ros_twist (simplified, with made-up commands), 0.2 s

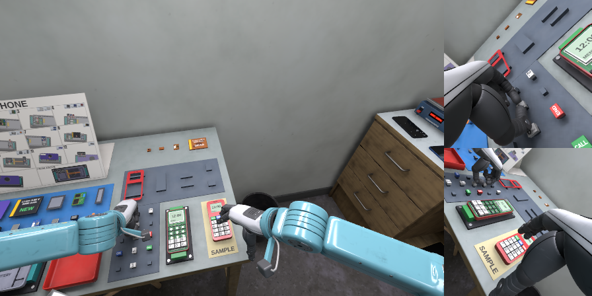R 348 51 908, -11 14 -98, 57 82 6, 96, tips 15 -12 123, 21 106 124, 4 106 125. L 334 351 832, 1 1 -100, -89 -45 -1, 1, tips 18 -34 106, 19 -56 107, 7 -44 71. Base. Camera 119 22 1455, 68 19 -71, 27 -96 0

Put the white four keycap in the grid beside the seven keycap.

right_twist: {linear: {x: 0.000, y: 0.000, z: 0.000}, angular: {x: 0.00, y: 0.00, z: 0.00}}
right_gripper: {position: 0.096}
right_thumb: {thumb_x: 0.000, thumb_y: 0.000, thumb_z: 0.000}
right_index: {index_x: 0.000, index_y: 0.000, index_z: 0.000}
right_middle: {middle_x: 0.000, middle_y: 0.000, middle_z: 0.000}
left_twist: {linear: {x: -0.003, y: -0.011, z: 0.040}, angular: {x: -0.01, y: 0.02, z: 0.00}}
left_gripper: {position: 0.000}
left_thumb: {thumb_x: -0.002, thumb_y: -0.007, thumb_z: -0.003}
left_index: {index_x: 0.000, index_y: 0.000, index_z: 0.000}
left_middle: {middle_x: 0.000, middle_y: 0.000, middle_z: -0.006}
cmd_vel: {linear: {x: 0.000, y: 0.000}, angular: {z: 0.00}}
